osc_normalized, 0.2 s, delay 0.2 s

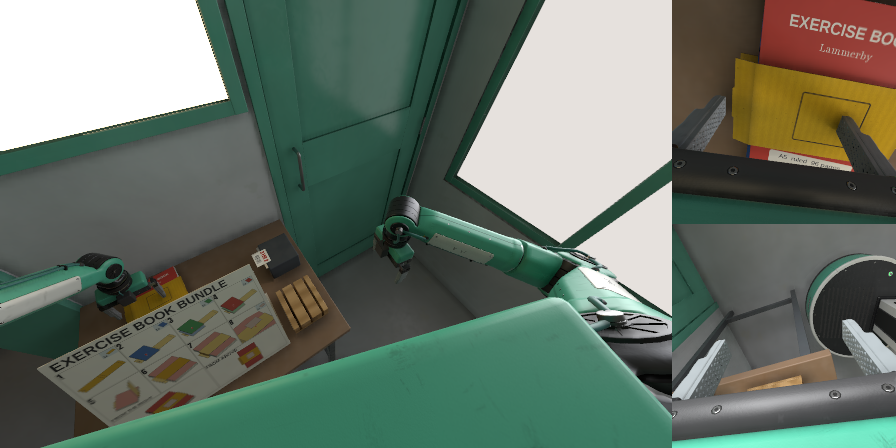R 430 -253 180, 0 0 -100, -98 -17 0, 110. L 552 518 45, -5 11 -99, 41 -90 -12, 110. Base. Head -15 50. Camera 129 -18 786, 61 -16 -77, -25 -97 0

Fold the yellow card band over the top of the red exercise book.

[0.000, 0.000, 0.000, 0.000, 0.000, 0.000, -1.00, 0.046, -0.094, 0.001, 0.014, 0.007, 0.002, -1.00, 0.000, 0.000, 0.000, 0.000, 0.000]
